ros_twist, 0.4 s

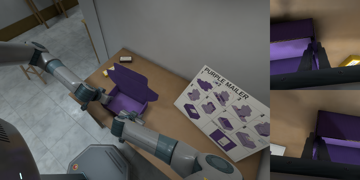R 498 -15 834, 58 13 -81, -24 97 -1, 9. L 447 207 836, 45 12 -89, -24 97 2, 14. Base. Camera 293 -213 1568, 35 40 -84, 72 -69 -3

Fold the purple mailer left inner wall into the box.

right_twist: {linear: {x: 0.000, y: 0.000, z: 0.000}, angular: {x: 0.00, y: 0.00, z: 0.00}}
right_gripper: {position: 0.007}
left_twist: {linear: {x: -0.004, y: -0.001, z: 0.001}, angular: {x: 0.08, y: -0.29, z: 0.00}}
left_gripper: {position: 0.009}
cmd_vel: {linear: {x: 0.000, y: 0.000}, angular: {z: 0.000}}
